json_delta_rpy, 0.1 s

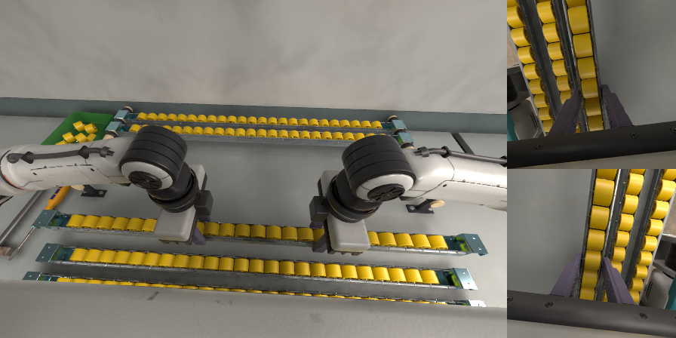R 285 -132 77, 0 0 -100, -100 1 0, 40. L 288 128 77, 0 -1 -100, 100 -1 0, 40. Base. Head 3 54. Camera 143 4 523, 58 3 -81, 5 -100 0

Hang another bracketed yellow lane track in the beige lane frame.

{"right": {"position": {"x": 10.0, "y": 0.3, "z": 5.5}, "grip": 0.00}, "left": {"position": {"x": 9.6, "y": 0.2, "z": 5.9}, "grip": 0.00}}
